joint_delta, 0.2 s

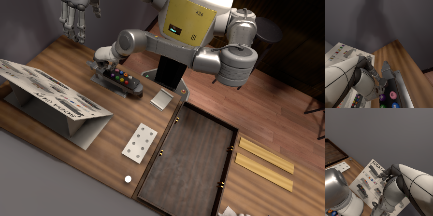R joints 89 81 -41 110 -91 98 -130, 516 -258 373, 0 0 -100, 100 0 0, 104, tips 9 -10 133, 25 112 135, 7 113 135, -11 113 131. L joints 105 22 -89 109 75 -40 41, 477 -246 132, 1 0 -100, -19 98 0, 5, tips 16 -36 133, 17 -65 135, 7 -49 68, -11 -47 60. Torso joints 654. Base. Camera 882 40 766, -46 2 -89, -34 92 19

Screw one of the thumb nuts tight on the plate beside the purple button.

R500502501502501500501500 L501497502505501501504495t502479492i504522490m500500500r500501500 B500500500
